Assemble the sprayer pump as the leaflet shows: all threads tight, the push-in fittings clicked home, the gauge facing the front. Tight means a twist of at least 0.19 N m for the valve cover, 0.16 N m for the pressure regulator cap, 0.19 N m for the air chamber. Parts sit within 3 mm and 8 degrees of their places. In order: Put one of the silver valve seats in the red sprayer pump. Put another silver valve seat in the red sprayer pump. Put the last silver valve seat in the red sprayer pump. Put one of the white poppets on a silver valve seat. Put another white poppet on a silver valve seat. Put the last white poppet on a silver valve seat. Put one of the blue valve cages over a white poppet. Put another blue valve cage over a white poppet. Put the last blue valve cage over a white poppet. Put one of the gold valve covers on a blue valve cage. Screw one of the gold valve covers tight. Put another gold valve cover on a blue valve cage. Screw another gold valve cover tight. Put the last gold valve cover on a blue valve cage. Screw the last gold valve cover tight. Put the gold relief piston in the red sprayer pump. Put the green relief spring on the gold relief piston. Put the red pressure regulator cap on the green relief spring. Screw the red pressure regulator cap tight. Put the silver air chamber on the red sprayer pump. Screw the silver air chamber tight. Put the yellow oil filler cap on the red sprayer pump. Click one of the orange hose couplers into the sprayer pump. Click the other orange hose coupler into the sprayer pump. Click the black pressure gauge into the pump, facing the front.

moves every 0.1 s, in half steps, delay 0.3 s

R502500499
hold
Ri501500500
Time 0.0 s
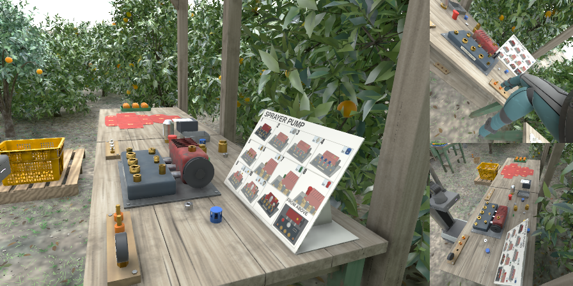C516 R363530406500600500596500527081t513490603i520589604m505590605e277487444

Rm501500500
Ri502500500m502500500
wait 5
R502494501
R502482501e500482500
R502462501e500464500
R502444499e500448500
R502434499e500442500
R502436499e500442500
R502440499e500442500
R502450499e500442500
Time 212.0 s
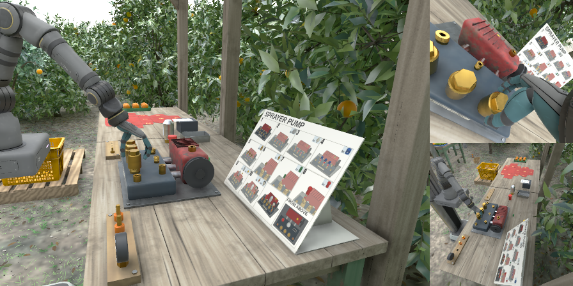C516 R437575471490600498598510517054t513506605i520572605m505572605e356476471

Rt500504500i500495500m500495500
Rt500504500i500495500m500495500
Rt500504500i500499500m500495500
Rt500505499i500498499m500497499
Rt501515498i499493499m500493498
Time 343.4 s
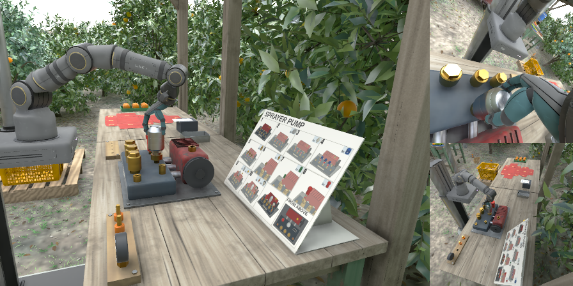C516 R449561496509599494418511556050t512507605i520570605m506570605e392499493

R504500501500650500500
R504500501500650500500
R504500499500650500500
R504500499500650500500
R503500497500650500500
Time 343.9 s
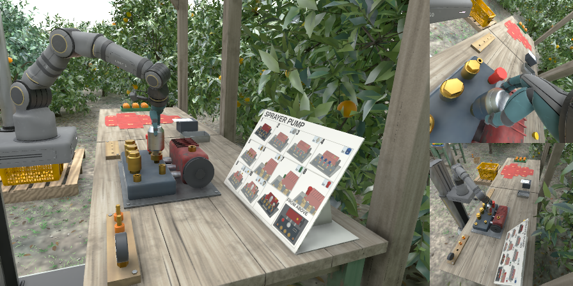C516 R450562496499599489504511599050t513507605i520570605m506570605e380486491

R501500498499650498500
R501500498498650499500
R501500496498644499500
R501500498500634500500
R499500498499626498500
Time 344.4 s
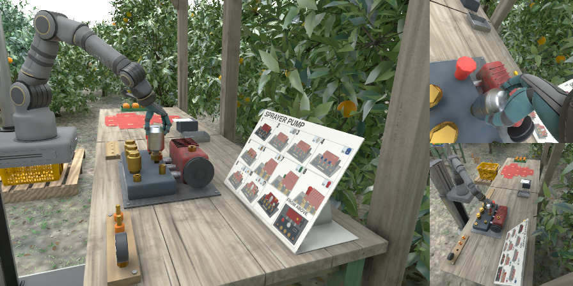C516 R450562496490599495588512547050t512507605i520570605m506570605e366475500

R499500498500622500500
R499500498498622501500
R499500498498630501500
R499498498496638501500
R499498498494644502500
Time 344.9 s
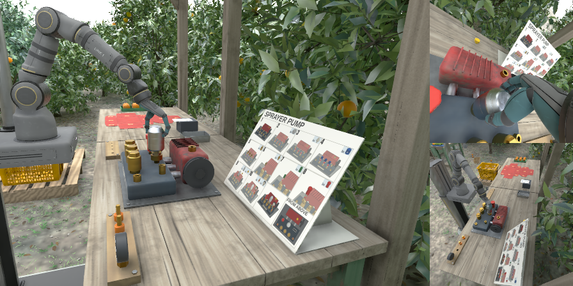C516 R449562496489599506591512461050t512508604i520570605m506570605e363473513

R499498498494648502500
R498498501496650501500
R498498501496650501500t505535491m499483496
R498498501499650502500
R498498501499650502500
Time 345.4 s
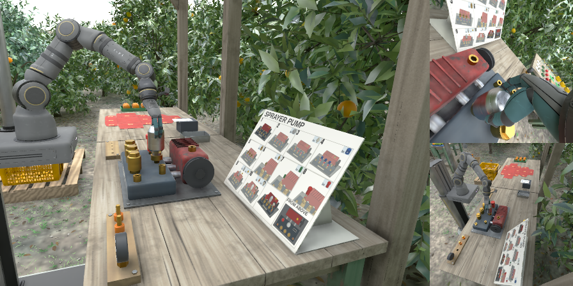C516 R449562496500599512508512401050t512507605i520570605m506570605e372483531

R499500502501648502500
R499500502501648502500
R499500502501648502500
R499500502502646501500
R499498502503612503500
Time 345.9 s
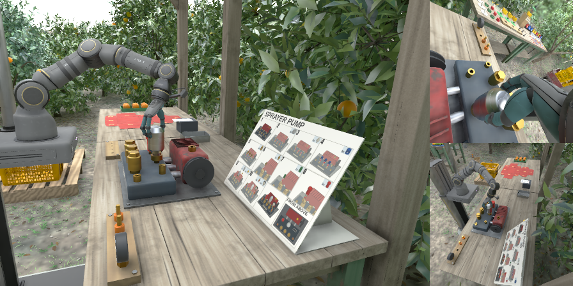C516 R449562496511599506419512442050t513507605i520570605m505570605e388499531

hold
R500498500501530502500
hold
Rt502535491m500484497
hold
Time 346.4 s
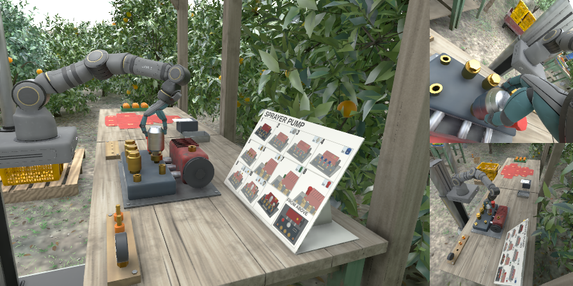C516 R449562496511599500401511497050t514507605i520570605m505570605e395506521

Rt502531494i499484498m500486498
R500500500500496500500t501513499i500493500m500494499
R500500500500492500500t500499500i500501500m500500499
R499500498502490499500t500499500i500501500m500501500
R499498498502486499500t500499500i500502500m500502500
R499498498500472500500t500499500i500502500m500502500
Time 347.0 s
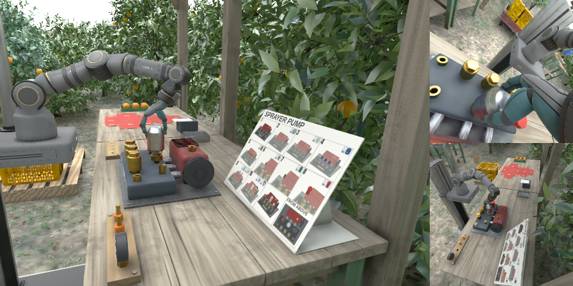C516 R449562496511599500401511497052t514506605i520571605m504570605e395506521

R502498499500450500500t500496500i500504500m500504500
R502500499500418500500t499491499i500509500m500509500
R501500498500388500500t499494500i500506500m501507500e457464560
R501498498500366500500t499498500i500503500m501503500
R501498498498356501500
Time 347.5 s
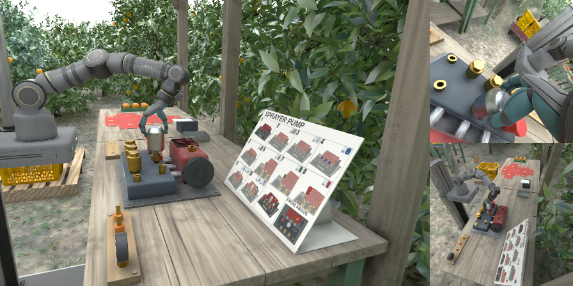C516 R449562496511599503405511472062t514501605i520576605m504575605e394504525

R501498498498352501500i500499500
R501498498498350501500
R502498499498350501500t500501500
R502500501498350501500
R503502503498350501500
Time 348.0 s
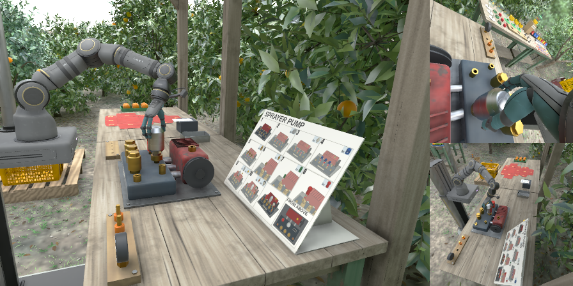C516 R449562495504599511467512406067t513499604i520579605m505578605e380492534

R503502503500350500500
R503500503500352500500
R502500501500354500500
R502498501499360498500
R504494501499370496500
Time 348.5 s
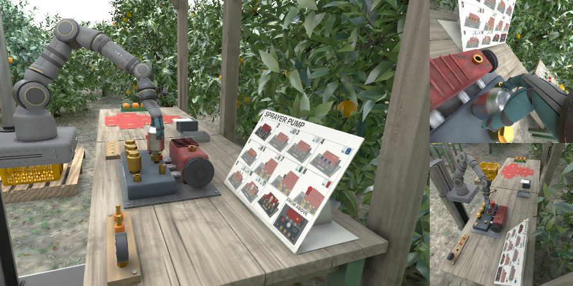C516 R449562496492599509564512424066t513500605i520579605m505578605e366477524

R504492499501374496500
R504492499501374496500
R504494501503368497500
R505494503503362497500
R505496503506356498500
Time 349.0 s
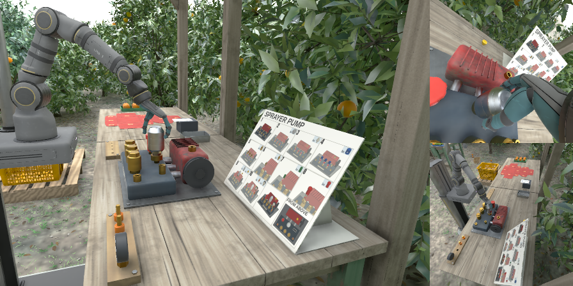C516 R449563496487599498599513504066t513500605i520579605m505578605e363473506

R503496503506352498500
R501498502504350499500
R498500501504350499500
R498500499502350499500
R498500499502350501500
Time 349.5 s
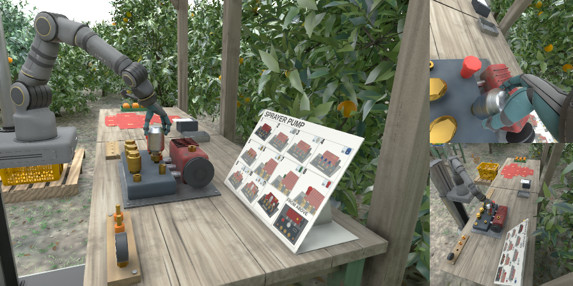C516 R449562496494599490551512585066t513500605i520579605m505578605e373480494

R497500497501352502500
R495500497501352502500
R495500497501352502500
R497500497501352502500
R498500499501360502500
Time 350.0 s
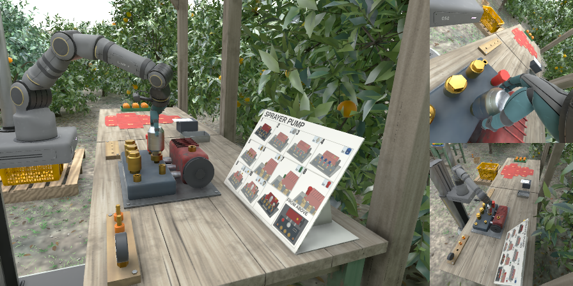C516 R449562496506599490453511587066t513500605i520579605m505578605e387494490

R500498500501398502500
R500498500498440501500
hold
R500498500500492500500
hold
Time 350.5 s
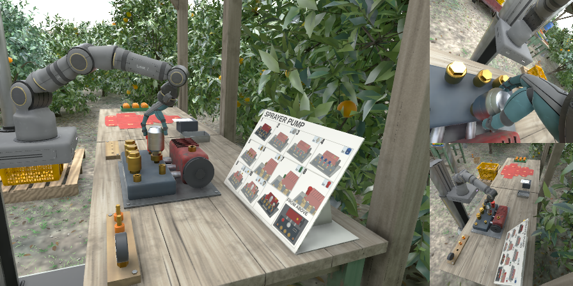C516 R449562496511599497404511524066t513500605i520579605m505578605e393501495

hold
R500500500t500503500i500498500m500497500
Rt500505500i500495500m500495500
Rm500495500
Rt499505500i500495500m500495500
Rt499505500i500495500m500495500
Rt500505500i500495500m500495500
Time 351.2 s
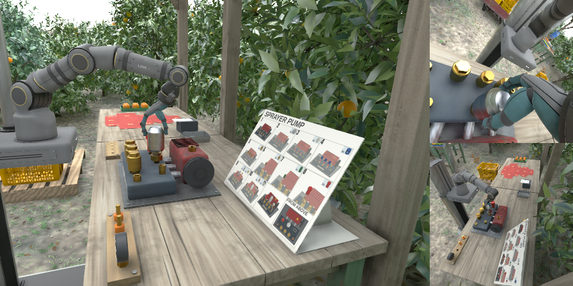C516 R449562496511599498403511521060t513503605i520576605m505575605e393501496

Rt500499500i500495500m500499500
Rt501512500i500495500m500495499
Rt501525496i499489499m500489497
Rt502536492i499484498m500483496
R500500500500504500500
R498500501500532500500t503535491i498482497m500482496
R499500502500564500500
R499500502500598500500m499482496
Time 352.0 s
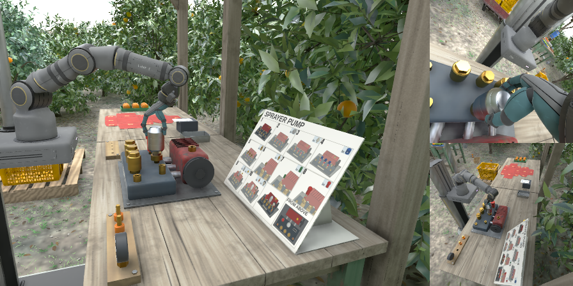C516 R449562496511599498403511521050t513508605i520570605m505570605e393501496

R501500502500620500500
R502500501500634500500e460452476
R502500501502640499500
R502500501502642499500
R502500501502642499500
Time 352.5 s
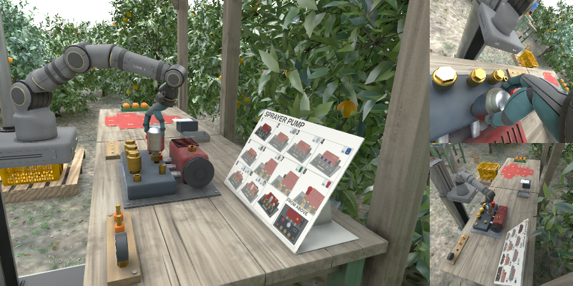C516 R449562496508599492427511567050t513507605i520570605m505569605e390497491

R504500501500642500500
R504500499500644500500
R504500499500642500500
R501500498500642500500
R501500498500642500500
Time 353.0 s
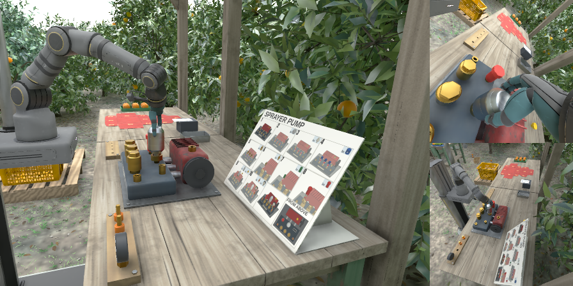C516 R449562496498599489514511598050t513507605i520569605m505569605e377484491

R501500498500640500500
R501500498499634498500
R501500496499628498500
R499500498499622498500
R499500498499618498500
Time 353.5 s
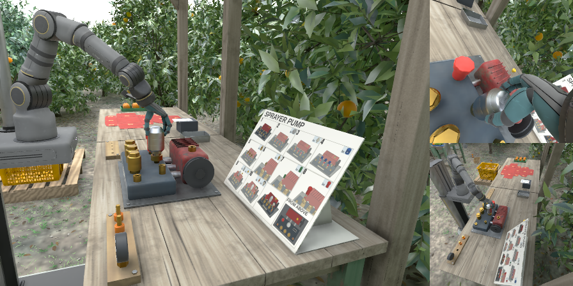C516 R450562496489599495590512543049t513508604i520570605m505570605e365474501

R499500498499614498500
R501500496498602499500
R501498496498584499500t509534492i497482498
R500498494496556501500t514534492m498480495
Rt519534492m498479495
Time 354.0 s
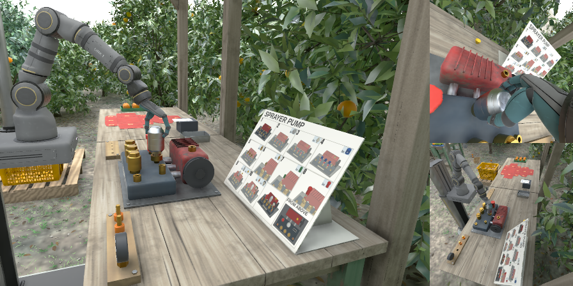C516 R450562497491599506590511458049t504509604i521570605m506572605e363473514

R499498498497516503500t521534492i496482497
Rt522534492i495482497
Rt523534491m498481495
Rt525535491i494481497
hold
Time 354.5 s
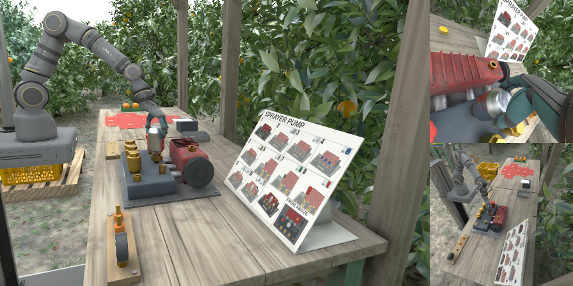C516 R450562496493599507578510439047t501510603i523569605m507570605e364474519

Rt516524497i497487499m498488498
R504498505500502500500t502506500i501497500m500498500
R504496505500500500500t497500499i502500500m501502500
R504496505t497499499i501501500m502503500
Rt499498500i501501500m501503500
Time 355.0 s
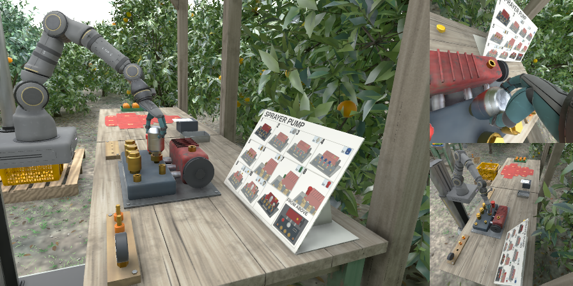C516 R449562495492599507578510438047t505510604i521570606m505569605e364474519

Rt500498500i500502500m501503500
R502490501t503492500i500506500m500507500
R501466502t507488501i498511500m499511500
R510444507500498500500t509490501
R540442532499494498500t508495501i498504500m499504500
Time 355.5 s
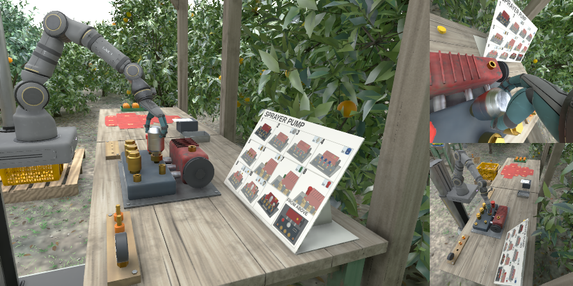C516 R449562496493600507578510438054t501507603i523573606m507574605e363474519

R572458557499488498500t505500501m499499500
R594492577497482497500t503501500
R593516580497480497500t502501500
R566522556499484498500
R536514532
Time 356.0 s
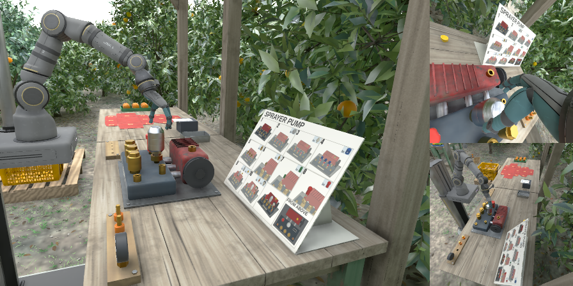C516 R456553501493600506580509441073t511496604i521582606m506582605e366476521

R513506511
hold
R500500500499500498500
R500500500
hold
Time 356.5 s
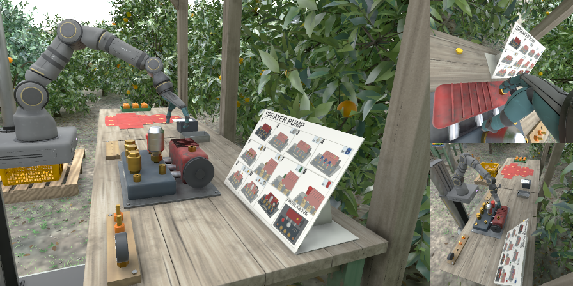C516 R466556510493600505585508448072t512497604i521582606m505581605e372480524

hold
B502499500
B509493500
B522484500
B534476500
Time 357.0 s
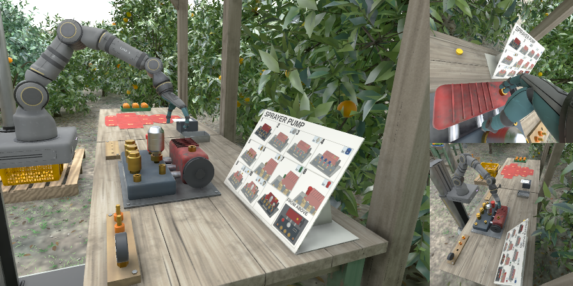C516 R466556510494600504585507448072t512497604i521582606m505581605e372480524

B541471501
B543470501
B539472500
B530478500
B518487500
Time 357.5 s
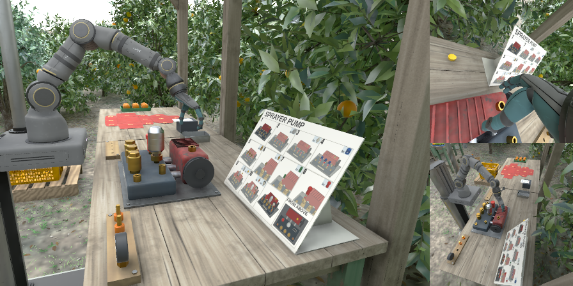C516 R485556506494600504585507448072t512497604i521582606m505581605e393480519

hold
hold
hold
hold
hold
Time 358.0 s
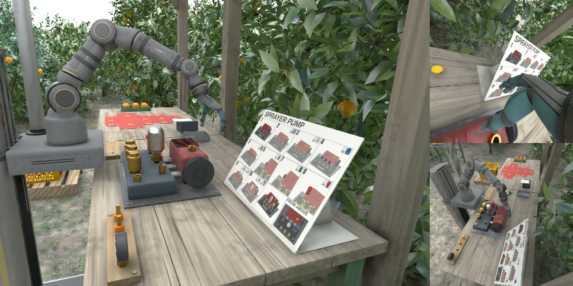C516 R498556502494600504585507448072t512497604i521582606m505581605e403480516

R514520513500496500500t500506500i499496500m500495500
R526542526499490498500t500512500i499491500m500489500
R546566545499482498500t500512500i500490500m500488500
R558580559497474497500t500505500i500490500m500495500
R566586567497466497500t500504500i500497500m500496500
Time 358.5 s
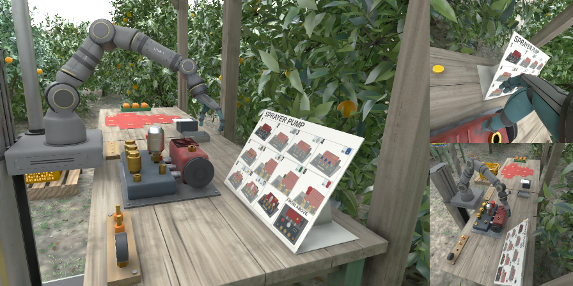C516 R499557503494600504585507449067t513500604i520580606m505579605e405482516

R572588571498462494500i500497500
R574588573498458494500t500508500m500496500
R577586574500456494500t500501500m500499500
R579584573500454494500t501508499i500496499m500496499
R578582572500456494500t500498500i500499500m500501500
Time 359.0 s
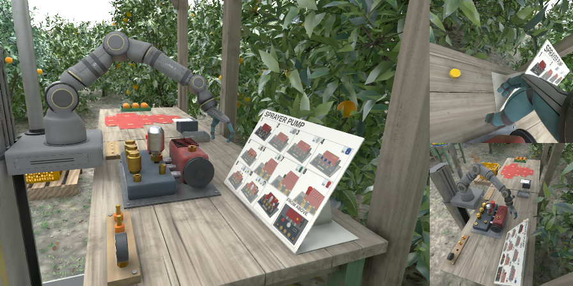C516 R511573515495600501594505467047t513510604i520570606m505569605e417494519

R572574565500462494500m500501500
R563562555500470494500
R541540536
R522520519501490498500
hold
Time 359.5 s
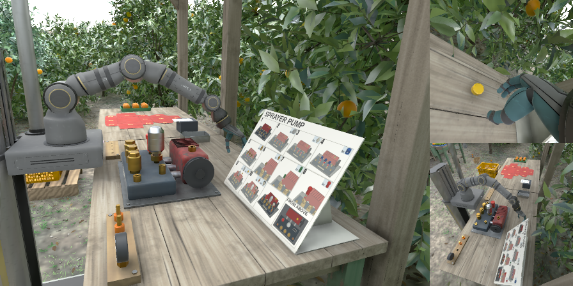C516 R527591530499600500600501497044t513512604i520568606m505568605e429515516

hold
hold
hold
hold
hold
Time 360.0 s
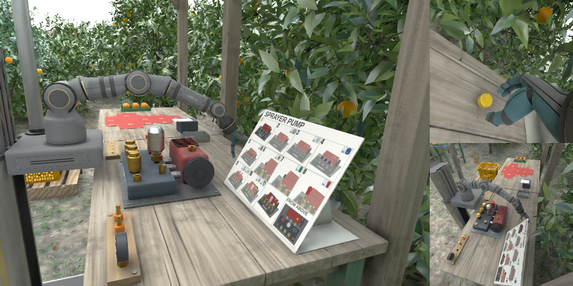C516 R530593533500600500600500501045t513511604i520568606m505568605e431521516

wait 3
R500512508
R500526516
R502534522
R502532520499500498500
R499522513
R500510506
hold
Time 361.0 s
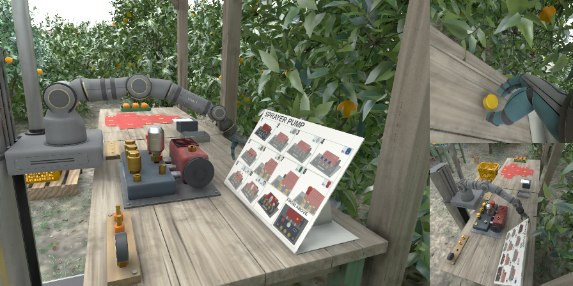C516 R530598536500600500600500501045t513511604i520568606m505568605e431526517

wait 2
Rt500503500i500497500m500497500
Rt500505500i500495500m500495500
Ri500494500
Rt500505500i500494500m500495500
Rt500504500i500494500m500495500
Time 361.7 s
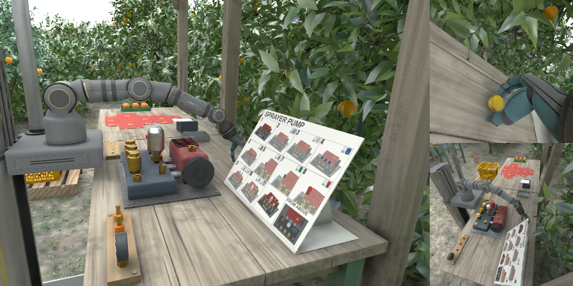C516 R530599536500600500600500501042t513512604i520567606m505567605e431527517

Rt500504500i500493500m500495500
Rt500504500i500493500m500495500
Rt500504500i500493500m500495500
Rt500499500i500498499m500495500
Rm500495500
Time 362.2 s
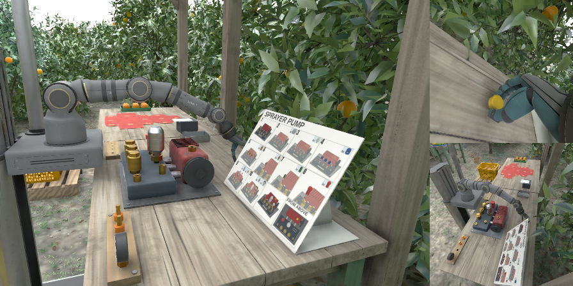C516 R530599536500600500600500501028t513518605i520558606m505560605e431527517

Rt500505499i499495499m500499499
Rt501515497i499492498m500497498
Rt501518496i499491498m500497498
Rm500495498
R499494498i498491497
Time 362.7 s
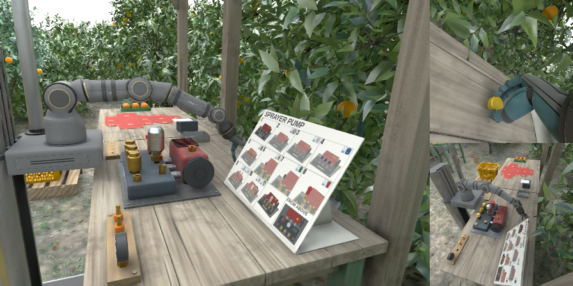C516 R530599536500600500600500501025t512517605i520554606m505555605e431527517

R494472493t503515496i498490497
R488444487m500494498
R472418473t503516496
R455404459500502500500
R441400444501504502500t503517496i498489497
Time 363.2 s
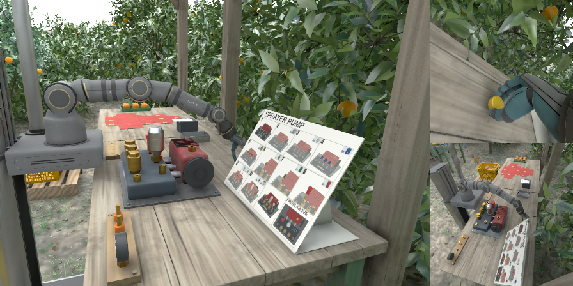C516 R530597536500600500600500501023t512519604i520554606m505556605e431523517

R430402435501506502500t503519495i498488497m499493498
R421408425t503520494i498488496
R415418420m500493497
R410428415
R407440412
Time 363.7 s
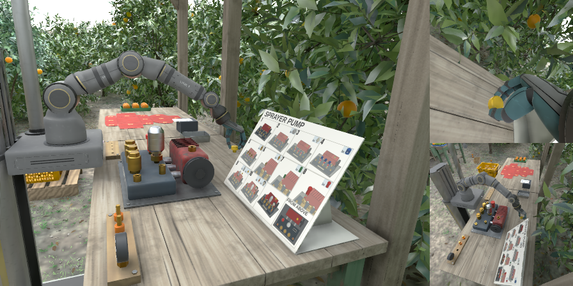C516 R520579527501600500600499499023t512520604i521554606m505555605e421497514

R403452407501498502500
R401462405
R400472403501496502500
R403480405
R411492413499496502500
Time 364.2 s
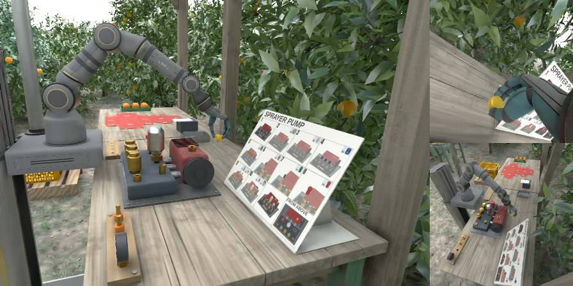C516 R502566510501600500600499499022t512520604i521554606m506555605e406479503

R426500427
R451504451
R474504474
hold
hold
